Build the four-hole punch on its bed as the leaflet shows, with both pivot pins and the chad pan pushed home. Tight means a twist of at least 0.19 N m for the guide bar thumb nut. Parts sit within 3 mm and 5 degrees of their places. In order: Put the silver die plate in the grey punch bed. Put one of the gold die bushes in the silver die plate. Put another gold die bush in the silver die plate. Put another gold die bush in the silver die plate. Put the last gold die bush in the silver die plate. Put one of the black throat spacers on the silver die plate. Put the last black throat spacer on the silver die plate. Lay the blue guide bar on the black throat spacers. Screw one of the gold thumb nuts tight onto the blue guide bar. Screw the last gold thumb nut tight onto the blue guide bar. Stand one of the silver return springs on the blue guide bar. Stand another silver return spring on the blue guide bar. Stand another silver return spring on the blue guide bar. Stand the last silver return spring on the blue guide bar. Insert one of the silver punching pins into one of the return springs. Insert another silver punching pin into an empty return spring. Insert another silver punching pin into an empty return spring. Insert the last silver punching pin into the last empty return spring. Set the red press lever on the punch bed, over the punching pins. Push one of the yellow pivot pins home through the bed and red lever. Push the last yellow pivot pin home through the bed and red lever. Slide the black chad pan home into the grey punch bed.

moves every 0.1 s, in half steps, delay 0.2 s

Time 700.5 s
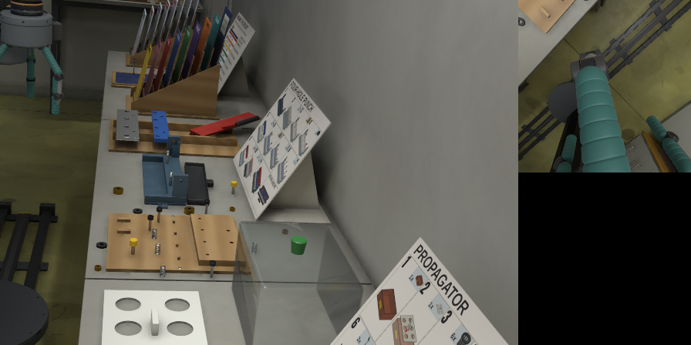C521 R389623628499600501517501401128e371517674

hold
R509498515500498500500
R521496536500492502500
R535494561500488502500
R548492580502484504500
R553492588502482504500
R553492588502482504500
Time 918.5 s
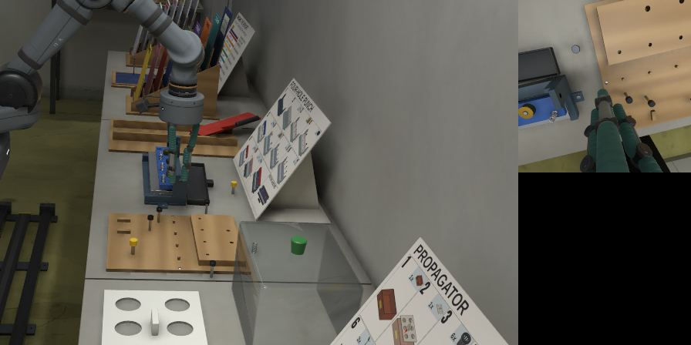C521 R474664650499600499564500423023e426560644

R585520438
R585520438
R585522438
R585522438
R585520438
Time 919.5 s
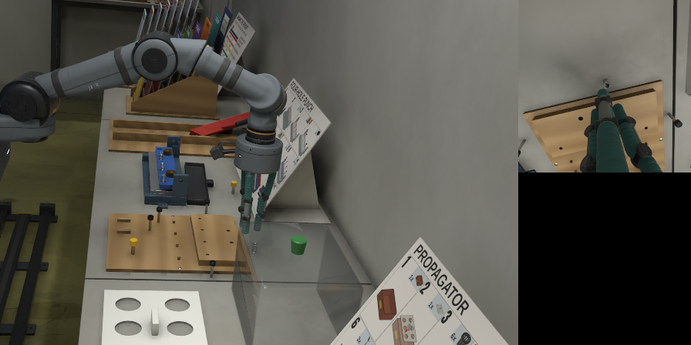C521 R516676619498600499564500423023e460589621

hold
hold
hold
hold
R502500502
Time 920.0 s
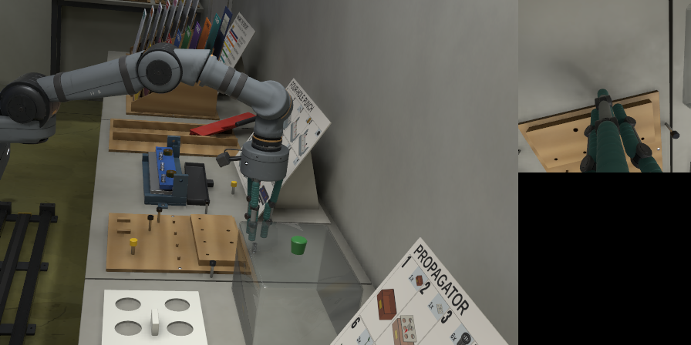C521 R518677618499600499564500423023e461591620

hold
hold
hold
R502518500
R504536502
R504538502
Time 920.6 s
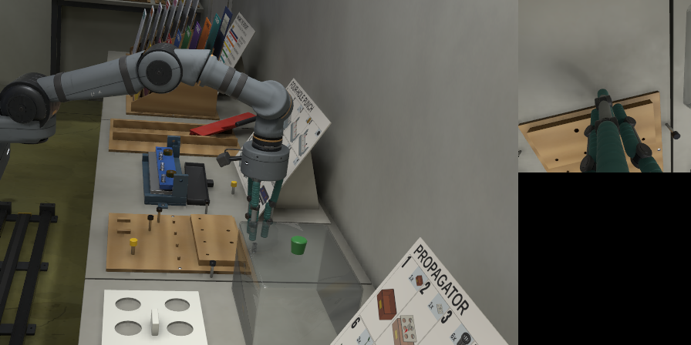C521 R518679618499600499564500423023e461592620

R502528502
R500514500
hold
hold
R500500500502500500484
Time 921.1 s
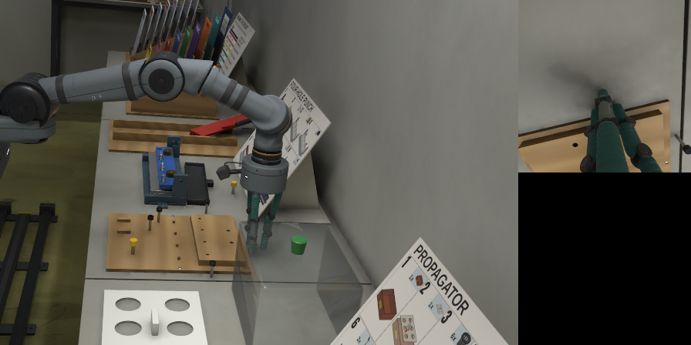C521 R519685618499600499564500423023e462595621

hold
hold
hold
hold
hold
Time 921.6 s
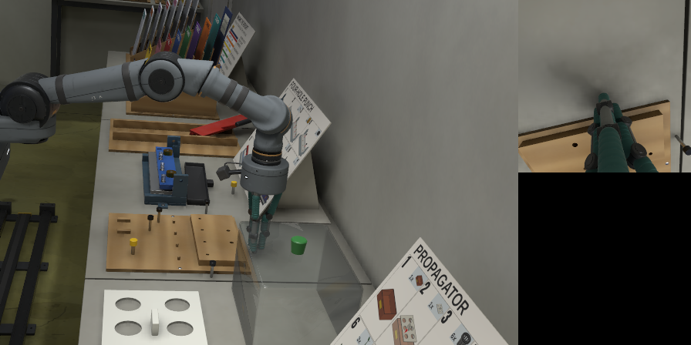C521 R519685618499600500564501423011e462595620

hold
R500500500498500500490
hold
R500500500500500500500
hold
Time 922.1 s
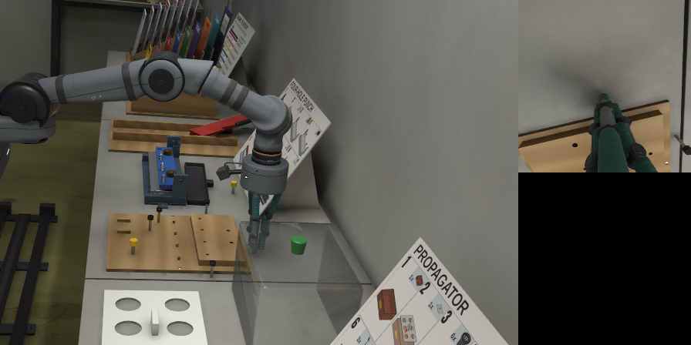C521 R519685618499600499564500423010e462595621

hold
hold
hold
R498472506
R491448517
R472448548
